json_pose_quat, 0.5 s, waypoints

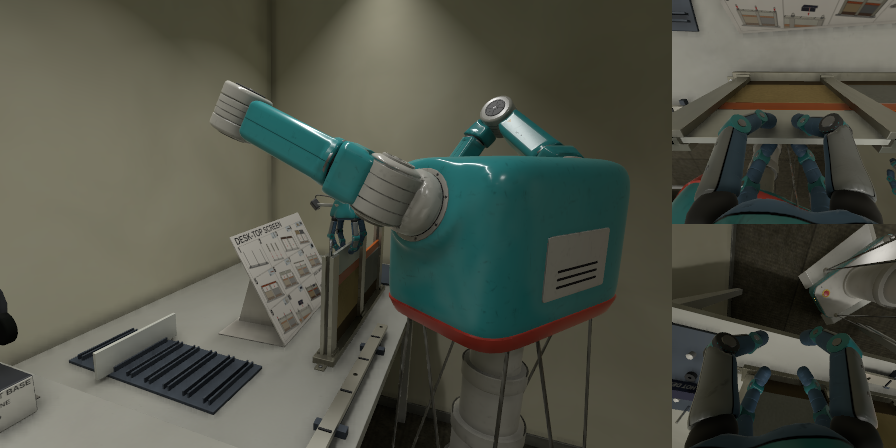R 382 -197 148, 0 0 -100, -16 99 0, 49, tips 0 -31 123, 32 0 123, 0 31 123, -31 0 123. L 333 155 243, -4 -1 -100, 99 -11 -3, 27, tips 0 20 123, 20 0 123, 0 -20 123, -20 0 123. Base. Camera -404 637 477, 84 -51 -19, -51 -86 3
{"right": {"position": [0.382, -0.197, 0.148], "rotation": [0.001, -0.082, 0.997, -0.001], "gripper": 0.049, "thumb": [0.000, -0.031, 0.123], "index": [0.032, 0.000, 0.123], "middle": [0.000, 0.031, 0.123], "ring": [-0.031, 0.000, 0.123]}, "left": {"position": [0.333, 0.155, 0.243], "rotation": [0.007, -0.744, -0.668, 0.017], "gripper": 0.027, "thumb": [0.000, 0.020, 0.123], "index": [0.020, 0.000, 0.123], "middle": [0.000, -0.020, 0.123], "ring": [-0.020, 0.000, 0.123]}, "base": [0.000, 0.000, 0.000]}

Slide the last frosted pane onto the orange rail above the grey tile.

{"right": {"thumb": [0.000, -0.032, 0.123]}, "left": {"position": [0.340, 0.181, 0.279], "rotation": [0.007, -0.744, -0.668, 0.014], "gripper": 0.038, "thumb": [0.000, 0.026, 0.123], "index": [0.026, 0.000, 0.123], "middle": [0.000, -0.026, 0.123], "ring": [-0.025, 0.000, 0.123]}}
